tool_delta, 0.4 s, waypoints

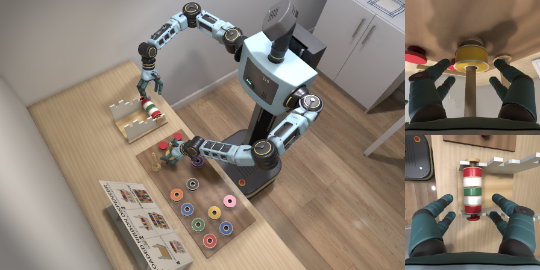R -218 1182 958, 0 91 -41, -78 -26 -57, 66, tips 19 -41 131, 19 41 131, -19 41 131, -19 -42 131. L -112 1270 659, -59 77 24, -37 0 -93, 75, tips 19 45 131, 19 -46 131, -19 -42 131, -19 42 131. Base. Camera 1333, 3 86 52, 100 -4 0

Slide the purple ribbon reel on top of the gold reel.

R500500500500500500501t500500500m500500500r500500500 L507499487500500500497t500500500i500501500m500498500r500502500 B500500500
